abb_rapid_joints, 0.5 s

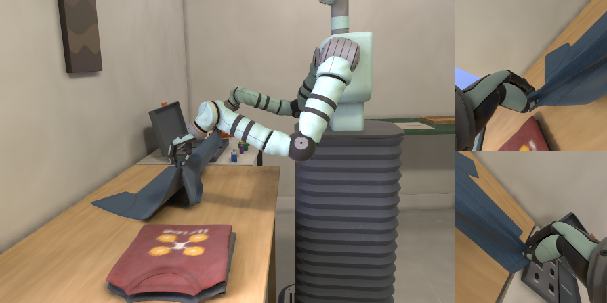R joints 19 33 -7 99 47 -82 41, 527 -316 195, 11 0 -99, 99 0 11, 2, tips 13 34 103, 18 48 105, 3 48 105. L joints 19 25 -1 99 44 -86 35, 529 307 194, 10 0 -99, -99 0 -10, 0, tips 13 -37 102, 18 -50 104, 3 -50 104. Torso joints 356. Base. Camera 169 1519 517, 16 -96 -22, -99 -16 -3
T_ROB_R: MoveAbsJ [19.1,32.9,-6.7,99.4,47.3,-81.6,40.8], vmax, fine, tool0;
T_ROB_R: g_MoveTo 1.7;
T_ROB_R: Set_thumb [13.5,33.9,103.3];
T_ROB_R: Set_index [18.1,48.0,105.3];
T_ROB_R: Set_middle [2.9,48.4,104.6];
T_ROB_L: MoveAbsJ [19.1,24.6,-0.7,99.4,44.1,-85.7,35.3], vmax, fine, tool0;
T_ROB_L: g_MoveTo 0.1;
T_ROB_L: Set_thumb [12.7,-37.0,102.0];
T_ROB_L: Set_index [17.5,-49.5,104.4];
T_ROB_L: Set_middle [3.0,-49.8,104.3];
Set_torso [356.3];
Set_base [0.0,0.0,0.0];

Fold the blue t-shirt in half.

T_ROB_R: MoveAbsJ [7.3,31.7,-7.5,105.0,38.1,-69.6,38.3], vmax, fine, tool0;
T_ROB_R: g_MoveTo 0.0;
T_ROB_R: Set_thumb [17.5,64.0,85.9];
T_ROB_R: Set_index [16.1,25.6,94.0];
T_ROB_R: Set_middle [4.0,37.2,99.0];
T_ROB_L: MoveAbsJ [7.5,23.7,-2.1,104.9,37.2,-73.7,31.8], vmax, fine, tool0;
T_ROB_L: g_MoveTo 0.0;
T_ROB_L: Set_thumb [17.2,-62.9,86.4];
T_ROB_L: Set_index [16.4,-29.1,94.3];
T_ROB_L: Set_middle [3.7,-40.6,99.9];
Set_base [0.0,-0.1,0.0];
